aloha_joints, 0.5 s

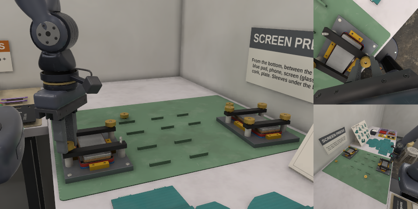R joints 22 22 133 0 24 15, 266 -82 63, 0 0 -100, -60 -80 0, 26. Torso joints 523. Base. Camera 236 -635 320, 37 88 -31, 92 -38 1
[0.381, 0.386, 2.328, 0.001, 0.424, 0.262, 0.23, 0.523, 0.000, 0.000, 0.000]

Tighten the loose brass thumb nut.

[0.382, 0.389, 2.326, 0.001, 0.423, 1.431, 0.21, 0.523, 0.000, 0.000, 0.000]
